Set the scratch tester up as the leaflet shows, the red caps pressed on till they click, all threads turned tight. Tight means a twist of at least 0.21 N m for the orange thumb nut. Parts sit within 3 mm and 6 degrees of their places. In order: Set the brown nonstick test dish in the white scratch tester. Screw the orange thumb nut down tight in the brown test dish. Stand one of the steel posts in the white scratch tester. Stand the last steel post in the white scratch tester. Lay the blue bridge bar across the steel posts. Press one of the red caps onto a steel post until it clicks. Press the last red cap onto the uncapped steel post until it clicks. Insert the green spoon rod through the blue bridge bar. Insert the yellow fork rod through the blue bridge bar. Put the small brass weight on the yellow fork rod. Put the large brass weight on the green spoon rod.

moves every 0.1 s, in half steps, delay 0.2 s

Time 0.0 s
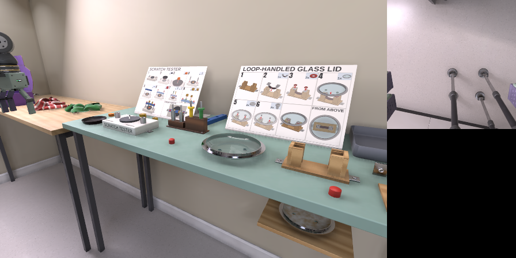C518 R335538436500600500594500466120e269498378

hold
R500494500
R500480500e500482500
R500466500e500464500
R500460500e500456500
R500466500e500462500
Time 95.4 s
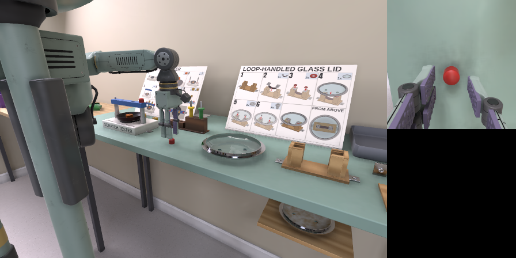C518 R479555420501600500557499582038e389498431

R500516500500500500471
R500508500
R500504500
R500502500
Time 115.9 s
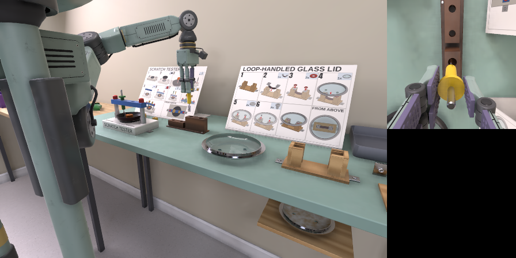C518 R492516460500600501557499582027e408481430

R401472518
R398474518
R398478518e438500468
R397480517e440500467
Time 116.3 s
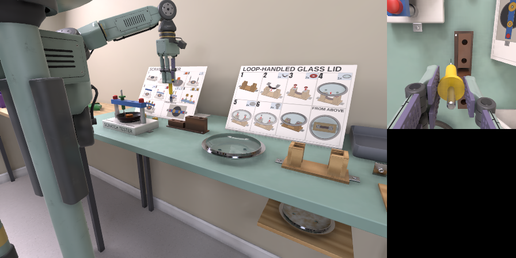C518 R470508464501600501557499582027e394481425

R397484512
R398490508
R412500501
R426504497
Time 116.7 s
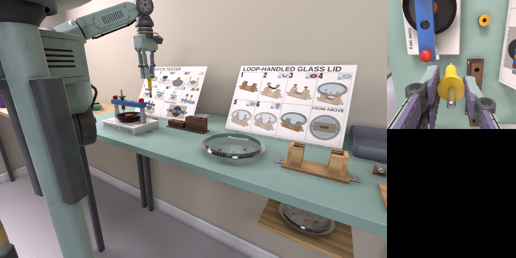C518 R448504467501600501557499582027e381483418

R451512497
R477514497
R491512498
hold
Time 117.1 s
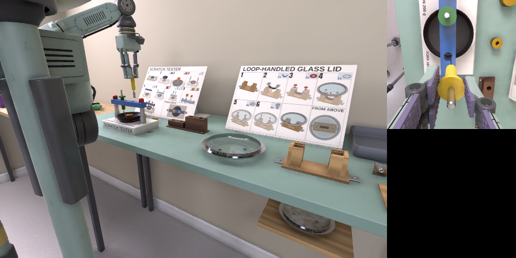C518 R434506467500600501557499582027e373486413

hold
hold
R500506500
R500514500
R499520502
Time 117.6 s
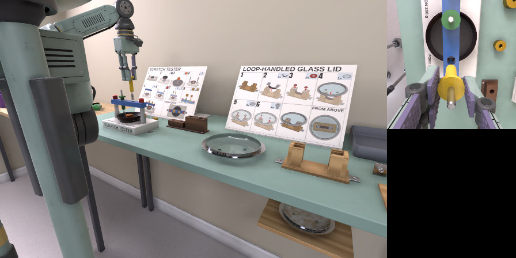C518 R434507466500600500557500582027e372486413

R499526502
R500532500
R500538500
R500532500
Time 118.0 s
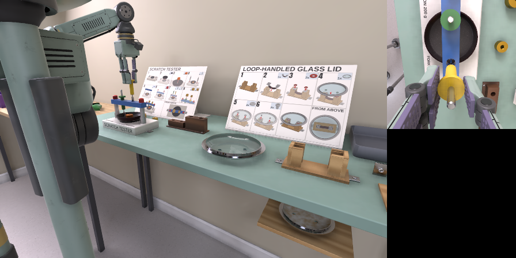C518 R434512467500600500557500582027e371489414

R500526500
R500526500
R500532500
R500538500
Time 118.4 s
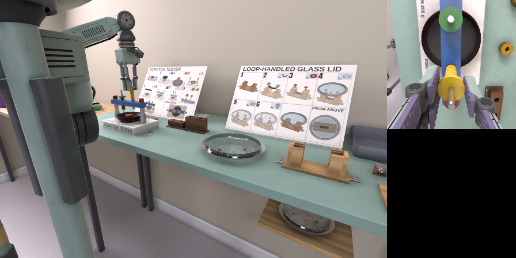C518 R434518467500600500557500582027e369492414

R500540500
R500532500
R500520500
R498508499
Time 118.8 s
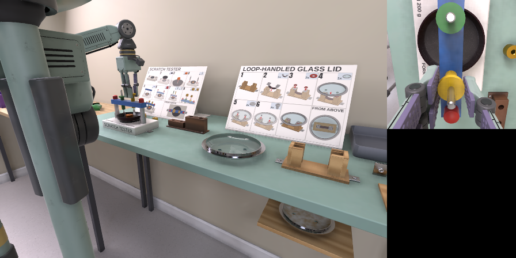C518 R434527467500600500557500582027e367496414

hold
R500500500
hold
R500500500500500500515
